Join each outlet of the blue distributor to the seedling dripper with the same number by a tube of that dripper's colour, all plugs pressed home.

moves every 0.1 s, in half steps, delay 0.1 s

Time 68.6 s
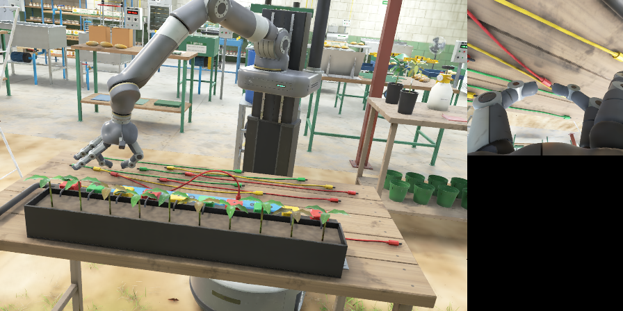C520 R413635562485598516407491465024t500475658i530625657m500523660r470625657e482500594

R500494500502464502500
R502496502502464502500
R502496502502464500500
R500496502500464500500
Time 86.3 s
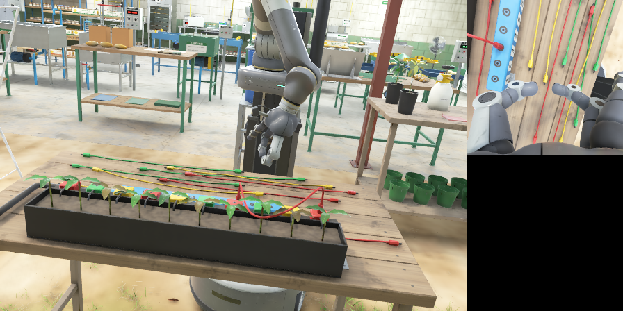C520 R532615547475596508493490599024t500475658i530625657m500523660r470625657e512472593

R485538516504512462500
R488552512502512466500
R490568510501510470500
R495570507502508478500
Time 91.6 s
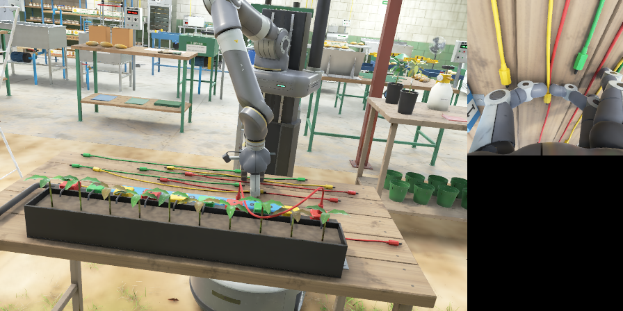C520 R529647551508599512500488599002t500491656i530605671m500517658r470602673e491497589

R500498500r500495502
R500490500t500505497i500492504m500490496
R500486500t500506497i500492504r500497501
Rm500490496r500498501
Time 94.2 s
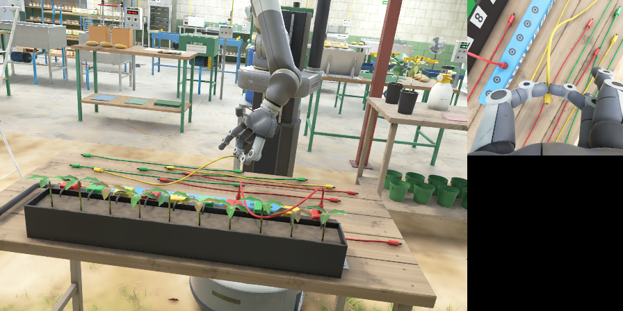C520 R513614542455589489462493592000t500492657i530595676m500516659r470595676e518468594

R449490475483478528500
R449492475483478526500e506510489
R450494473481478525500
R447494475481478525500
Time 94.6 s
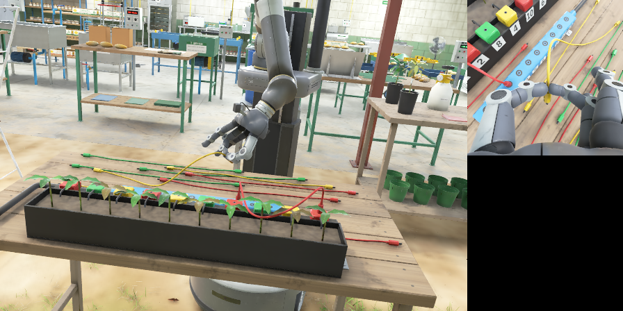C520 R501611536442576470449495586000t500492657i530595676m500516659r470595676e520470592

R447492475480478523500
R449492475478480523500
R447494475478480523500
R450498473478478523500
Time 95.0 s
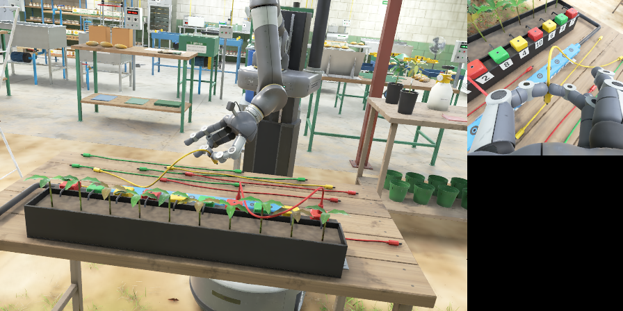C520 R490609530437559450436497577000t500492657i530595676m500516659r470595676e518475589

R453504476476478520500e464552476
R459510479474478520500e460564473
R463518479474480520500
R469532480475480518500
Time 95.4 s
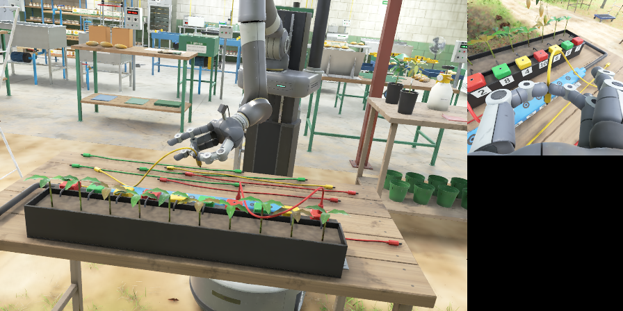C520 R481610524439539431425498566000t500492657i530595676m500516659r470595676e510487583

R473550481475480516500
R480560484480484511500
R490558488489492506500
R497542495
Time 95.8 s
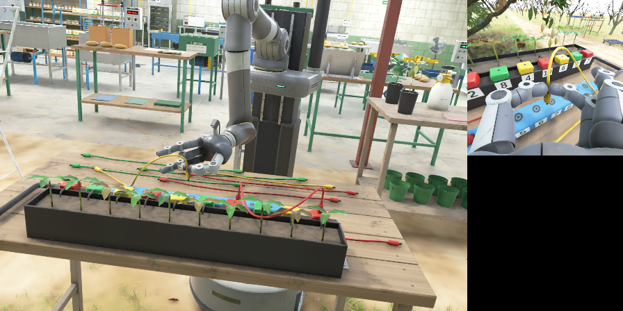C520 R476620519446522419417500556000t500492657i530595676m500516659r470595676e504508577

R500522498
R500508500
hold
hold
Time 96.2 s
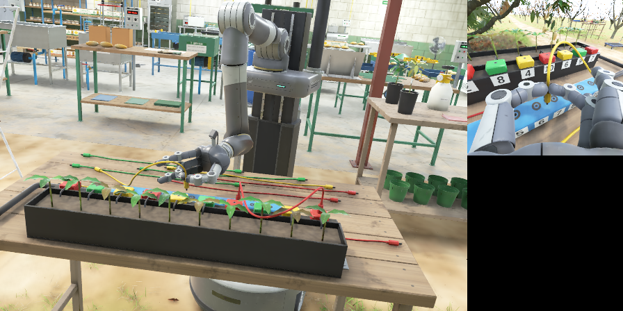C520 R476624519446521419417500556000t500492657i530595676m500516659r470595676e503511577

hold
hold
R516502491
R532504481
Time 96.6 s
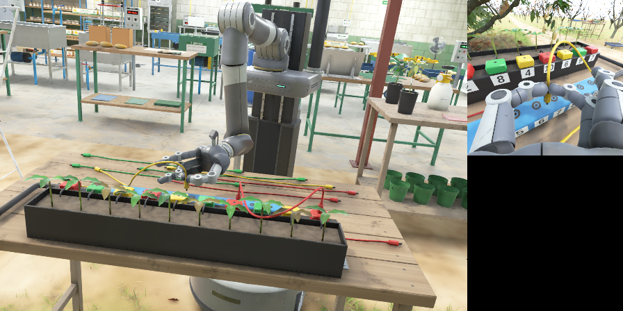C520 R476624518446521419417500556000t500492657i530595676m500516659r470595676e504511576

R527506484
R514506492
R503508496
R497510495
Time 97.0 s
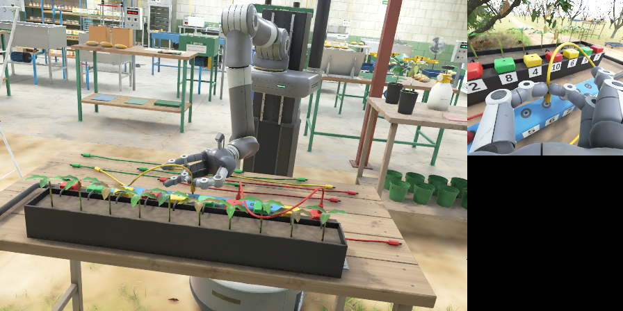C520 R481625516445521419417500556000t500492657i530595676m500516659r470595676e506513575

R497512495
R496510497
R496508497
R498508500
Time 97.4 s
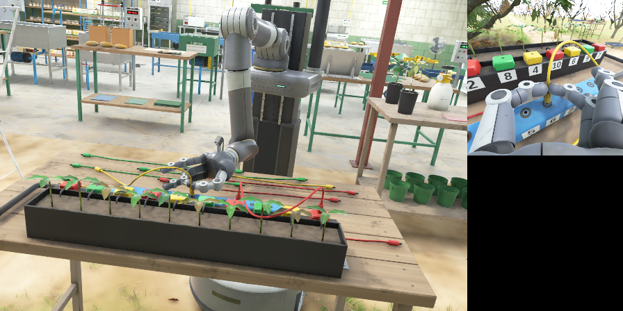C520 R480628515445521419417500556000t500492657i530595676m500516659r470595676e506515575

R501510506
R502512511
R504514515
R503514517
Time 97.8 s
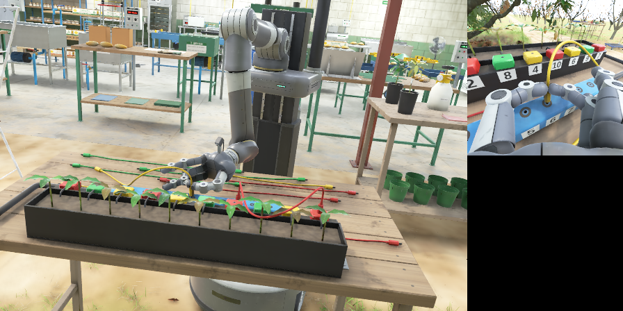C520 R481628515445520419417499555000t500492657i530595676m500515659r470595676e506516575

hold
Rt500508495m500488494
R501512508
hold
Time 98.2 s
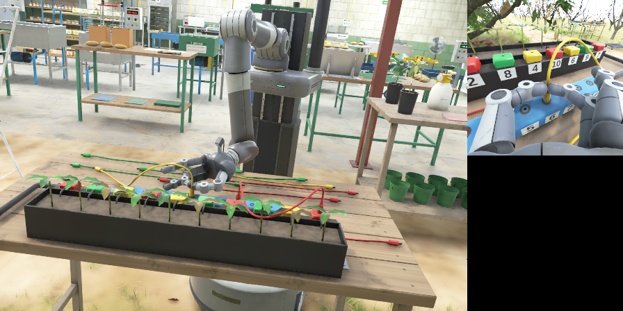C520 R481628516446520418417500555000t500492658i530595676m500515659r470595676e505517575

hold
hold
R502522511
R504532515
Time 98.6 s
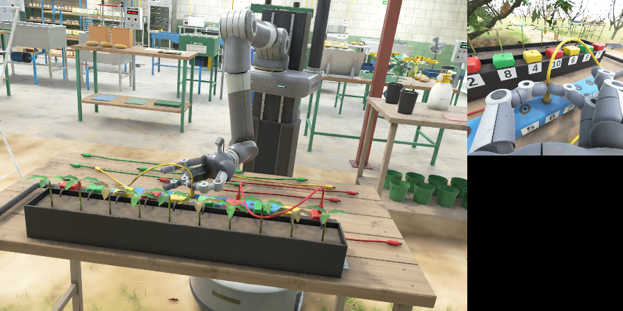C520 R481628516446520418417500555000t500492658i530595676m500515659r470596676e505517575

R505538517
R505540517t500508495m500490495
R505544517t500506496i500503499m500494497r500502499
R503544517t500505496i500507496m500495498r500506497
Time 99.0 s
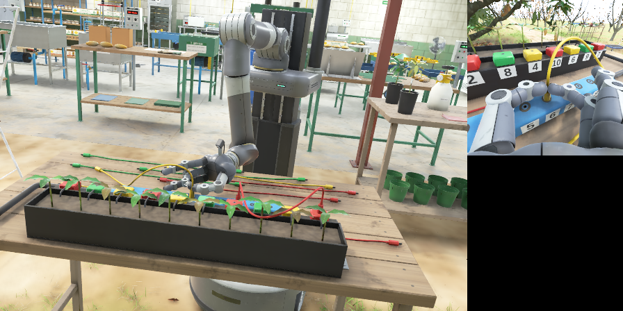C520 R481630517446518418417500555000t500491659i530595676m500515659r470596676e505520574

R502544514t500506496i500509495r500509496
R502542513i500508496m500494497r500508496
R500530510
R501516506t500507496i500501499m500492497r500501499
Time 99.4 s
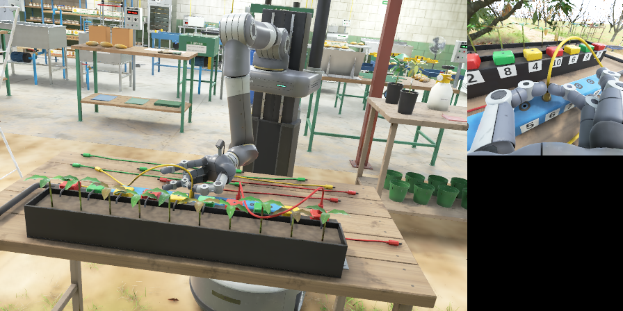C520 R481630517446518418416499555001t500491659i530605671m500515659r470605672e505519574

R501508506t500508495i500498501m500491496r500499500e504496499
R501502504i500497501r500497501e504496499
R500502502i500497502m500490495r500497502e500500500
Rt500509494i500496502m500489495r500496502e502502498
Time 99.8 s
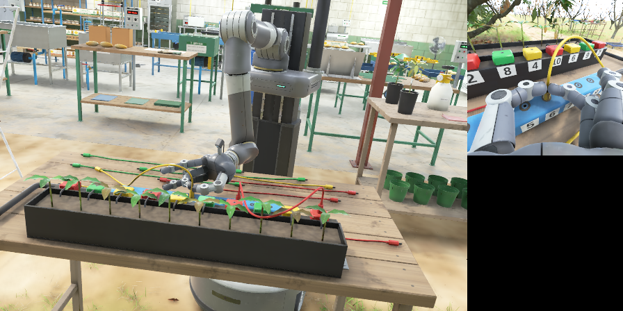C520 R481630517446521419417500555001t500491659i530603672m500515659r470603672e506517574

Ri500496502m500488494r500496502
Rt500510493i500495502r500495502
hold
Rt500504495i500505498m500492496r500505498
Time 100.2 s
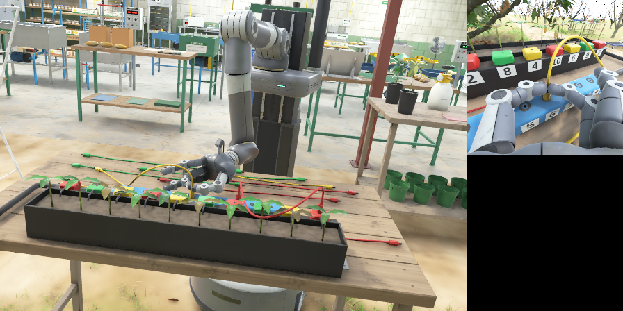C520 R481630517446521419417500556000t500491659i530598674m500515659r470598674e506517574

R502500500t500493497i500518490m500501499r500515492
Rt500485500i500523486m500507501r500521487
R506500503t500484501i500518487m500508502r500516489
R513492518t500489500i500511491m500508502r500513490
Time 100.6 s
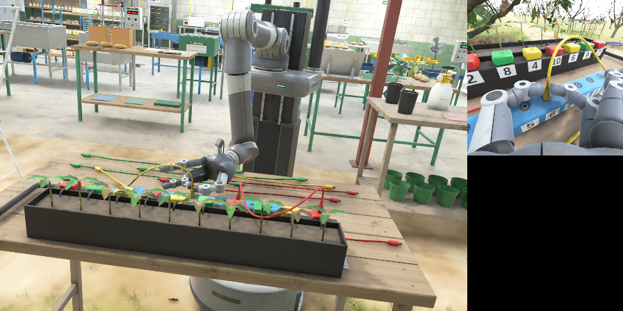C520 R481630517446521419417500556016t500480659i530619662m500520659r470617663e506517574

R520482538m500504501
R521468554502500500500m500501500
R517458564506498499500
R503452563517494495500
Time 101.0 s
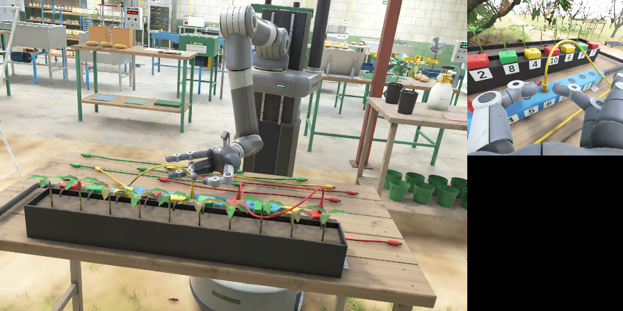C520 R486623528446523419416499555025t500475657i530624657m500523660r470625657e505510576

R490454561526492492500
R475464551532492491500
R465478537534490492500
R455486527536490492500
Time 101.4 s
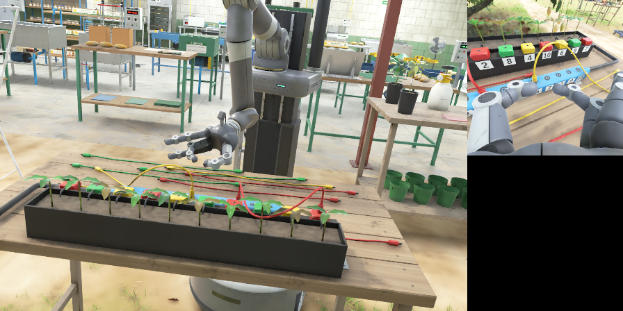C520 R482616539454544423413493548025t500475657i530624657m500523660r470625657e505488585

R445492523538490492500
R441492522538490494500
R439492522538490494500
R439494522538490494500
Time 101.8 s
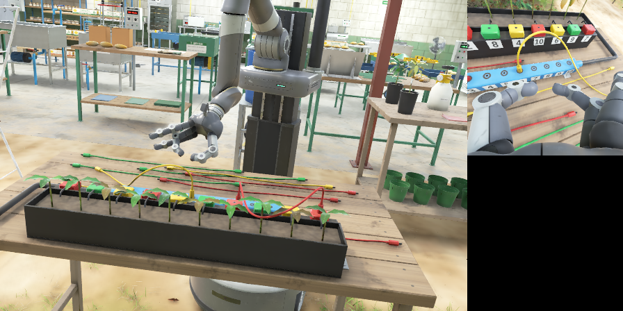C520 R470615544462565434409485538025t500475657i530624657m500523660r470625657e506472596

R437494524538490494500
R435494523536490494500
R435492523535488496500
R433494525535486498500
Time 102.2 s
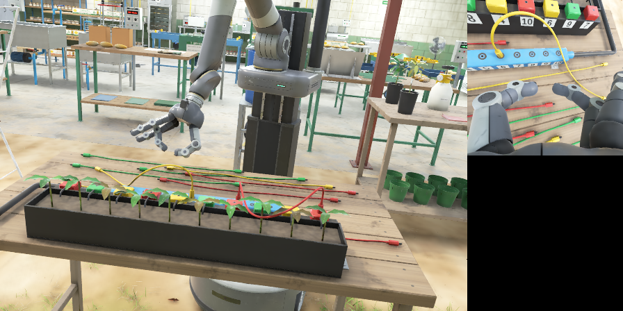C520 R456614549469581451405480525025t500475657i530624657m500523660r470625657e503465605

R433494525535484498500
R432494527533484498500
R431492527531484499500
R431492527530480501500
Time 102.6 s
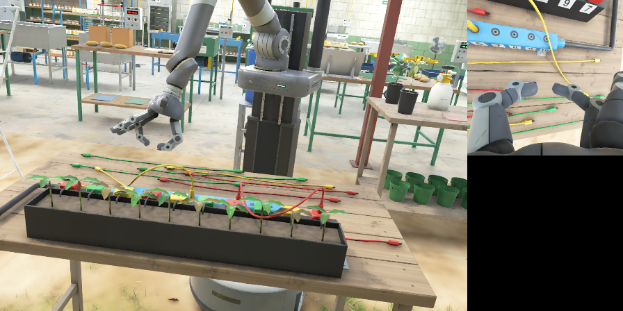C520 R441613555475592469403476508025t500475657i530624657m500523660r470625657e490464617

R431494527528476501500
R429494526527476498500
R429494526525474498500
R433494525522472500500
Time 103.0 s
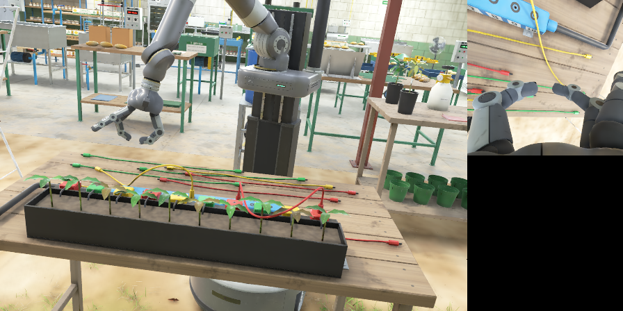C520 R425611561479596483404477484025t500475657i530624657m500523660r470625657e476470627

R435494525522470502500
R437496522520468501500
R442502520518468501500
R448508520518468503500
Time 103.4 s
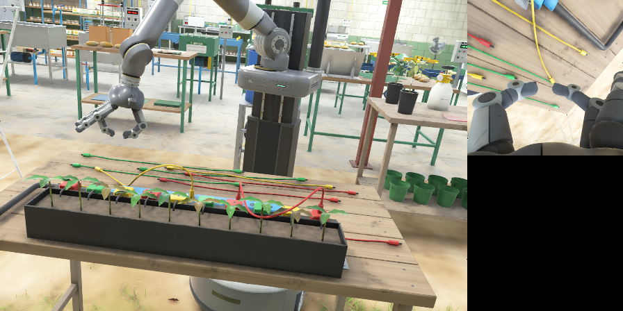C520 R411611567482598494411481459025t500475657i530624657m500523660r470625657e469477630

R455514517518468503500
R461520514516468503500
R465524512516468503500
R470532511515466505500
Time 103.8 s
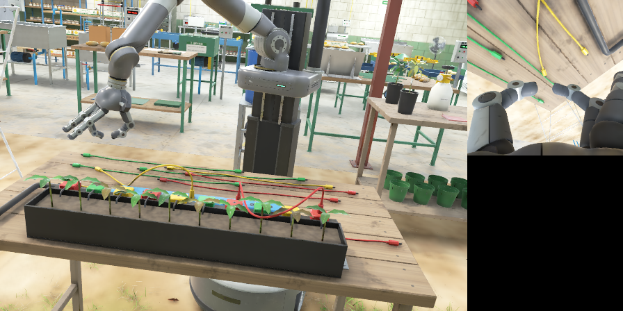C520 R402615570481598501424486436025t500475657i530624657m500523660r470625657e464485629

R476542508513466504500
R481560505511470504500
R483576505510476504500
R491574505506486503500
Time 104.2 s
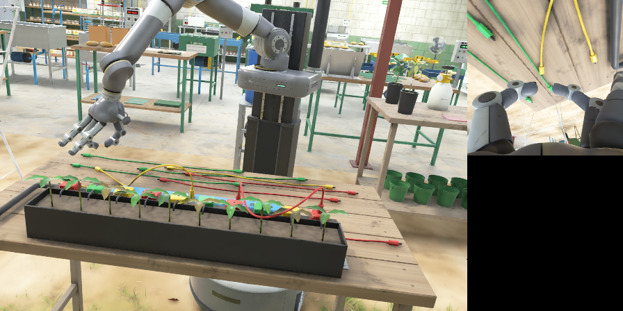C520 R397627572478597506441491419025t500475657i530624657m500523660r470625657e461495625

R498558502
R500532500500500502500e493524495
R502512500
hold
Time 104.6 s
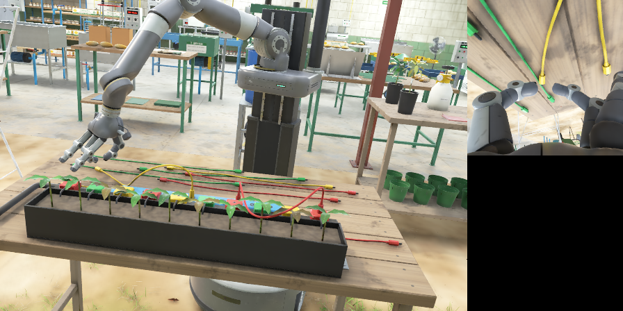C520 R397636572477597506443492418025t500475657i530624657m500523660r470625657e459501623

hold
R502520498
R505540497500498500500
R505542497
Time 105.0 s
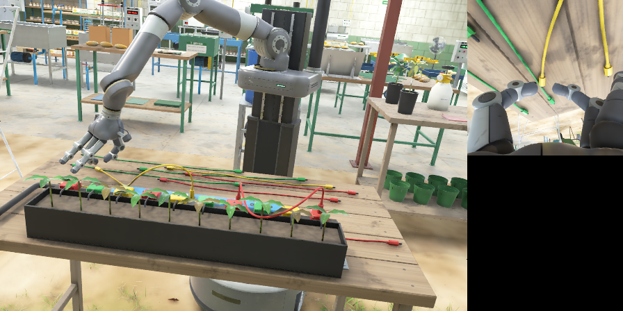C520 R397640572477597506443492418025t500475657i530624657m500523660r470625657e459504622

R500530498
R502526500
R500524500
R500516498
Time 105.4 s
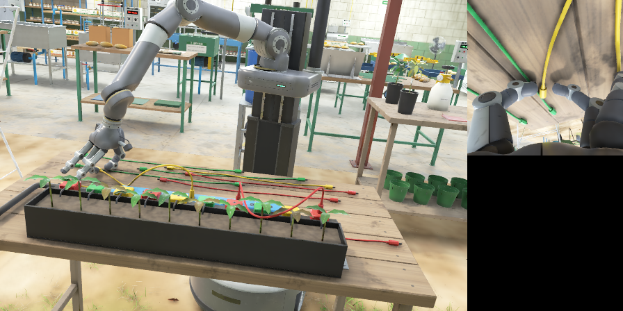C520 R398646572477597506444492418025t500475656i530624657m500523660r470625657e458508620

Rt500500502
hold
hold
R498502498t500500503
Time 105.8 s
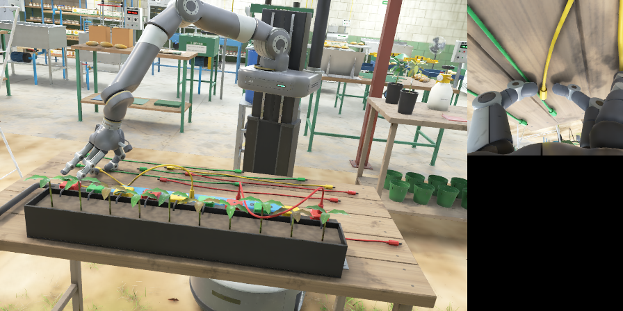C520 R398646572477597506444492418025t500475656i530624657m500523660r470625657e458508620

R498496498
R496498499
R494500501
R493506503
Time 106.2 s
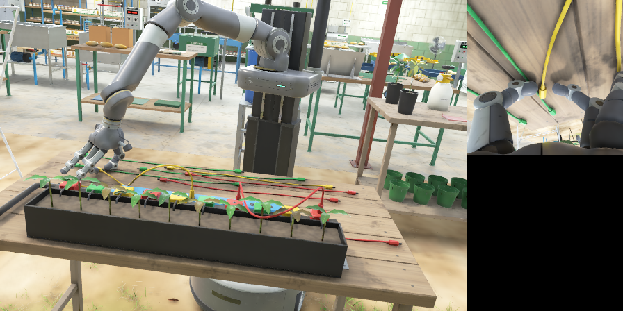C520 R397645572477597506444492418025t500475659i530624657m500523660r470625657e458508620

R496510501
R498510502500498500500
R498512500t500500501
hold
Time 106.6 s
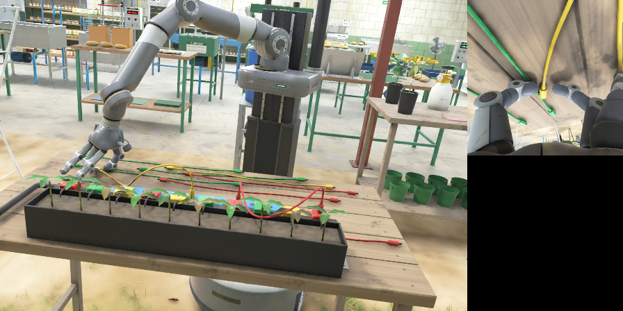C520 R397646572477597506444492417024t500476658i530624657m500523660r470625657e458508620

hold
hold
R496504499
R496498499498500502500
R498498502490500498500
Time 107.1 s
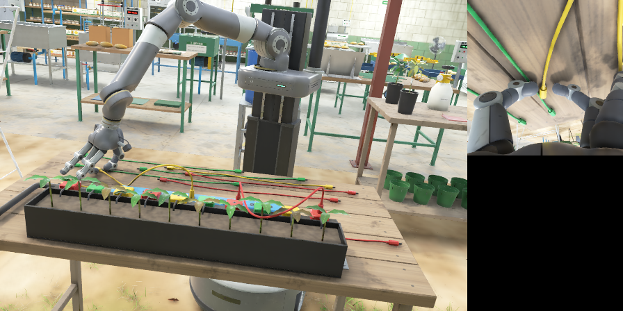C520 R397645572477597506444492417025t500475658i530624657m500523660r470625657e458508620

R498498502485498493500
R498500502481498491500
R496502499481498491500
R498506500489500494500t500499501
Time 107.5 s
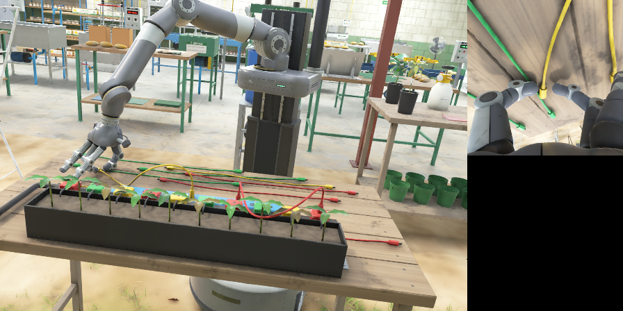C520 R397645572483598494444486418024t500475658i530624657m500523660r470625657e454508630

R498510500494500497500
R500512498t500499501
Rt500499501
R500512498
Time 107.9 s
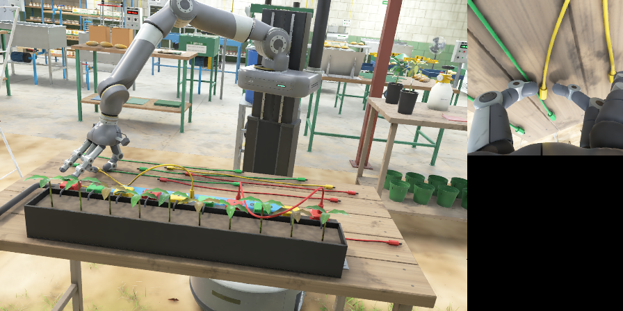C520 R397645572484598493444485418024t500476657i530624657m500523660r470625657e453509631

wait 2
Rt500503501m500495500
hold
Rt500499501m500495500
Rm500495500
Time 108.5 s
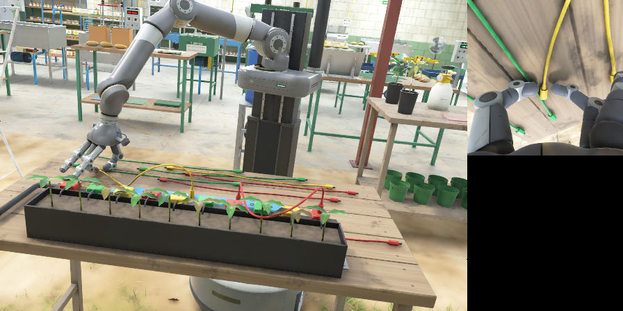C520 R397645572485599493444485418019t500477657i530624657m500519660r470625657e453509631

Rm500495500
Rm500495500
Rm500495500
Rm500495500
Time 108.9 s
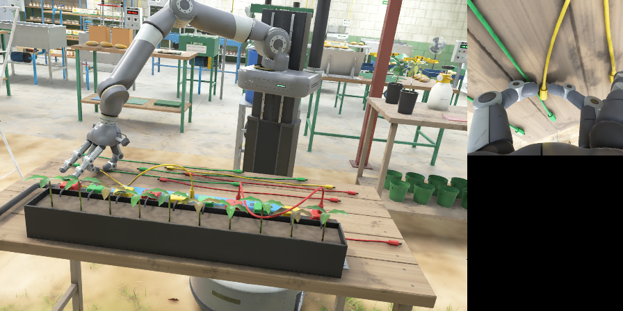C520 R396646572484599493444485418014t500476656i530624657m500514660r470625657e453509631

Rm500495500
Rm500495500
Rt500502501m500498498
Rt500505500i500495504m500494496r500497502
